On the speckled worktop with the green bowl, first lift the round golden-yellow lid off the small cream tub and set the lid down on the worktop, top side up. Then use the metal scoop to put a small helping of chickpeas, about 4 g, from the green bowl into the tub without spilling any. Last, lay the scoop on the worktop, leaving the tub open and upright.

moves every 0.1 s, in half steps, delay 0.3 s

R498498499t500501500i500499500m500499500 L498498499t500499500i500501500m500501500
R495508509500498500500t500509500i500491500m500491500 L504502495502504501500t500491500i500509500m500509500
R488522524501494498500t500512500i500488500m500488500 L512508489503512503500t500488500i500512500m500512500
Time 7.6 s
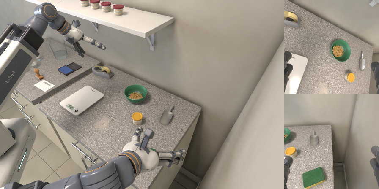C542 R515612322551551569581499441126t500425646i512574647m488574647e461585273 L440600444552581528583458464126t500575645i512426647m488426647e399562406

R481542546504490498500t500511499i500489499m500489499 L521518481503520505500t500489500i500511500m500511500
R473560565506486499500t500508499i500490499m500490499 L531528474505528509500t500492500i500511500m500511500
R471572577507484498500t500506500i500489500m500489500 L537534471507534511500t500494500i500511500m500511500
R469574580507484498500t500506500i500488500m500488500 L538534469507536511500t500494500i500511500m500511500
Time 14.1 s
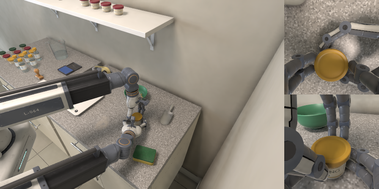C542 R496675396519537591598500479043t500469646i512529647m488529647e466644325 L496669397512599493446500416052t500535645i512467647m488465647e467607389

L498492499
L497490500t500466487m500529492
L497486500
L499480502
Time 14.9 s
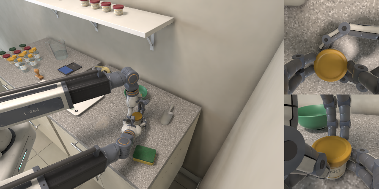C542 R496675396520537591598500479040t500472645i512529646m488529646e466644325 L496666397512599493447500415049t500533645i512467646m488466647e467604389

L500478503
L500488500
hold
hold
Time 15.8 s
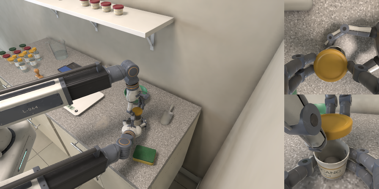C542 R496676396519537591598500479040t500472645i512529646m488529646e466644325 L496660398512599493447500415049t500533645i512467646m488466647e467600390

Rt500498500i500503500m500503500 L470498509501466498500
Rt500493500i500508500m500508500 L468496508501464498500
Rt500489500i500510500m500510500 L469496506500466500500
Rt500491500i500508500m500508500 L469496506500466500500
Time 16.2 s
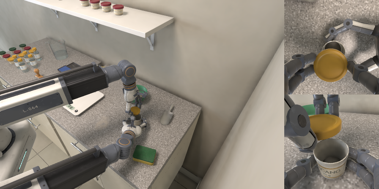C542 R496676396519537591598500479046t500468645i512531647m488531647e466644325 L492660400513599495463500407049t500533645i512467646m488466647e461600390

Rt500495500m500504500 L471498507500466500500
R498496496t500499500i500501500m500501500 L468500508500466500500
R496494489t500501500i500499500m500499500 L466508511500466500500
R493488477i500499500 L461518510500468500500
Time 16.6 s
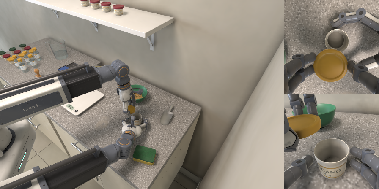C542 R496676396519537591598500479065t500459645i512540647m488540647e466644325 L486660402514599498487500401049t500533645i512467646m488466647e455600389

R492482462 L462536508500478500500
R492478450500502500500 L465552508500488500500
R497476436499508502500 L474554507
R507474428495514503500 L481546505
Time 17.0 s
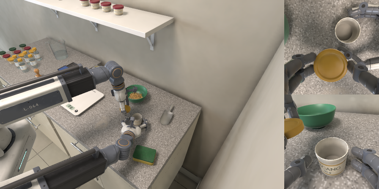C542 R495674392519537591598500479064t500459645i512540647m488540647e465642321 L478664404514599501511500401049t500533645i512467646m488466647e448603389

R517474419493520505500 L489534501
R522474412492526507500 L496526499
R528472405491530508500 L498518499
R532470400488534508500 L498512499t500474492i500521495m500522495
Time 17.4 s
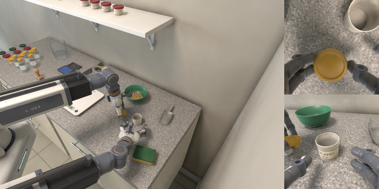C542 R496669378527540588595502470064t500459645i512540647m488540647e461637310 L474675405514599501513500401049t500533645i512467646m488466647e445611390

R535472397488536508500 L498506499t500491498i500507499m500508499
R532474403489534507500 Lt500501500i500499500m500499500
R522482438493522505500 Lt500502500i500498500m500498500
R509492476 Lt500502500i500497500m500496500
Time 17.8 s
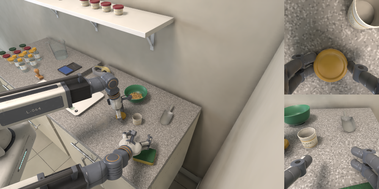C542 R502665360541548578588504452064t500459645i512540647m488540647e457628298 L474677405514599502513500401050t500533645i512467646m488466646e445614389

Lt500502500i500496500m500495501
Lt500506500i500494500m500491501
R497498500 Lt500506500m500490501
Lt500504500m500489501
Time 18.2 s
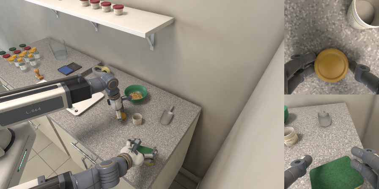C542 R507662349549552570581504441064t500459645i512540647m488540647e456624294 L474678405514599502513500401055t500537645i512465647m488465646e445614389

Lt500501500m500489501
R499500502 Li500499500m500490501
Lm500490501
hold
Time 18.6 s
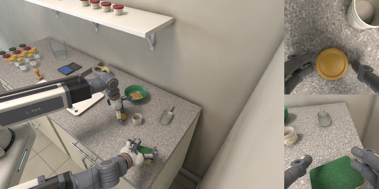C542 R506662349549552570581504441064t500459645i512540647m488540647e456624294 L474678405514599502513500401065t500542645i512460647m488460646e445614389

hold
R513486459495514503500 L500488500
R526476420491528505500 L502472501
R528474415492528507500 L507452501498496499500m500502500
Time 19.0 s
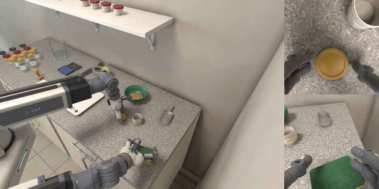C542 R506663349549552570581504441064t500459645i512540647m488540647e456625294 L474677405514599502513500401067t500542645i512459647m488457646e445614389

R520482437493522505500 L516438503497492497500m500506500
R512490466 L541436507495482493500m500507499
R503496487 L562440512492474491500t500496501i500504500m500502500
R500498497 L578448514490468490500t500488500i500512500m500509500
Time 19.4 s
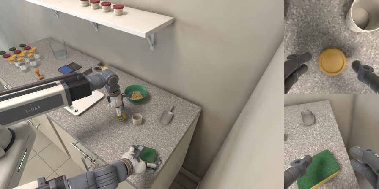C542 R512659334558558557568503427064t500459645i512540647m488540647e455619288 L476668406515599501517499401068t500542645i512459647m488455647e446607390

R498498499500502500500 L583454515492466488500t500488500i500512500m500512500
L583462515492464488500t500489500i500511500m500512500
L581466514490464487500t500495500i500505500m500511500
L581476514490466487500t500497500i500503500m500505500
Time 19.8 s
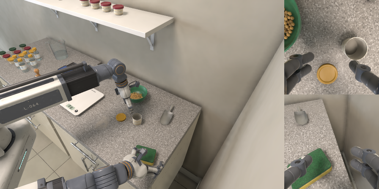C542 R512659333559558556568503426064t500459645i512540647m488540647e455618287 L491659409521598499536492407051t500533645i512468647m488463647e457599395

L581488514490466487500m500501500
L584500514490464487500t500495499i500504499m500502499
L581508514490464487500t500499500i500501500m500502500
L581518514492466488500
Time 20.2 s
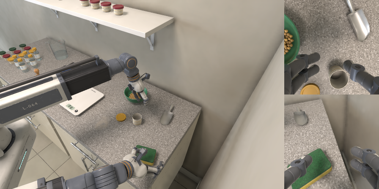C542 R512659333559558556567503426064t500459645i512540647m488540647e454618287 L508654412529596499557482420038t500528645i512473647m488472647e469596399

L581526514492466488500
L582530513491466485500t500501500i500499500
L580532513491466485500
L565524512493472489500
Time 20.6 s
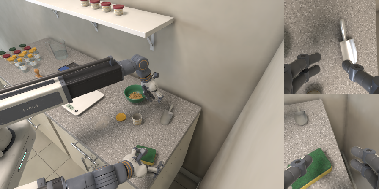C542 R512659333559558556567503426064t500459645i512540647m488540647e454618287 L525658416537593501573472438035t500526645i512475647m488474647e481601402

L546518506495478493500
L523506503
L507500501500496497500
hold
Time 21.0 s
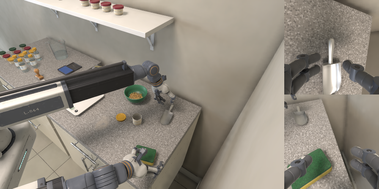C542 R512659333559558556567503426064t500459645i512540647m488540647e454618287 L540664418543590504582463456036t500527645i512474646m488474647e491607403

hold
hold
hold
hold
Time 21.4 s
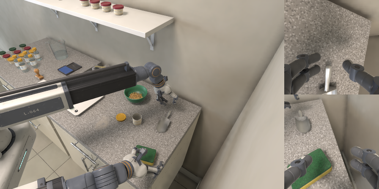C542 R512659333559558556567503426064t500459645i512540647m488540647e454618287 L541664419544590504582462457036t500527645i512474646m488474647e492608403

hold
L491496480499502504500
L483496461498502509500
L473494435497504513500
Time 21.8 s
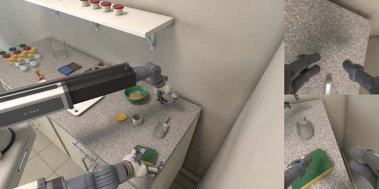C542 R512659333559558556567503426064t500459645i512540647m488540647e454618287 L541664419544590504582462457036t500527645i512474646m488474647e492608403

L469494421497504516500
L472494426496504515500
L478496444496504512500
L487498472
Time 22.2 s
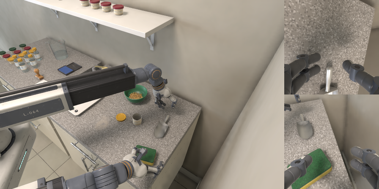C542 R512659333559558556567503426064t500459645i512540647m488540647e454618287 L536664407536593502584468456036t500527645i512474646m488474647e491606395

L494498488
hold
hold
L500508500t500496500i500504500m500504500
